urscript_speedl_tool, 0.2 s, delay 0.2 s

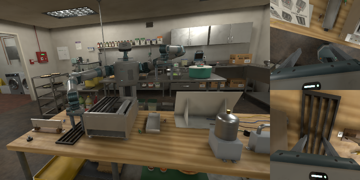R -462 537 896, 0 100 0, -98 0 20, 70. L 249 242 1162, 0 100 0, -98 0 -20, 128. Base. Camera 553, -2 27 96, 100 6 0

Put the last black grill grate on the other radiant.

speedl(in_tool([0.000, 0.001, -0.157, 0.00, 0.00, 0.00]), a=5) # right
rq_move(135) # right
speedl(in_tool([-0.003, 0.001, -0.002, 0.00, 0.00, 0.00]), a=5) # left
rq_move(0) # left
set_base([0.000, 0.000, 0.00])
